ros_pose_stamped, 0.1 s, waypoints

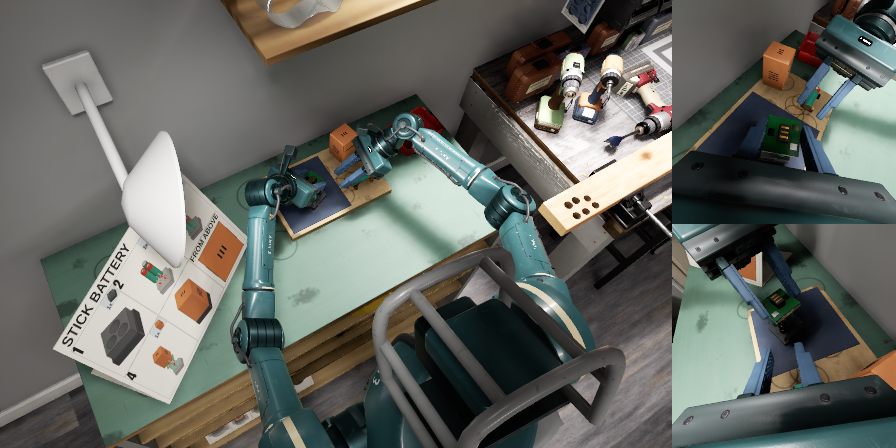R 611 -175 951, 12 75 -65, 99 -16 0, 30. L 629 -97 970, 27 -71 -65, -93 -37 1, 46. Base. Camera 27 227 2014, 39 -27 -88, -50 -87 4
right_pose: {position: {x: 0.6109, y: -0.1750, z: 0.9511}, orientation: {x: -0.691, y: -0.589, z: -0.320, w: 0.270}}
right_gripper: {position: 0.0304}
left_pose: {position: {x: 0.6286, y: -0.0974, z: 0.9701}, orientation: {x: 0.752, y: -0.508, z: 0.345, w: 0.240}}
left_gripper: {position: 0.0457}
base: {forward: 0.0000, left: 0.0000, turn_left: 0.000}

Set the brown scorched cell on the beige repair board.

right_pose: {position: {x: 0.6109, y: -0.1743, z: 0.9511}, orientation: {x: -0.691, y: -0.589, z: -0.320, w: 0.270}}
left_pose: {position: {x: 0.6276, y: -0.0964, z: 0.9841}, orientation: {x: 0.752, y: -0.507, z: 0.347, w: 0.240}}
left_gripper: {position: 0.0414}
base: {forward: -0.0007, left: 0.0000, turn_left: 0.000}
